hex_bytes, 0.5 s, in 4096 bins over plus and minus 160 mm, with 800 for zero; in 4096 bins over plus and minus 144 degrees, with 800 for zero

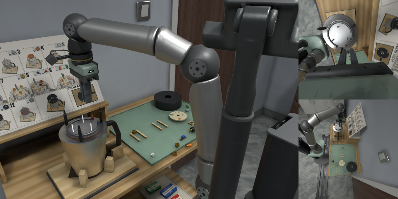R -207 337 685, 0 100 0, -63 0 78, 12. Base. Camera 620, 0 45 89, 100 0 0

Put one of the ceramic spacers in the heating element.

B4F69E973800802804FFF800800800
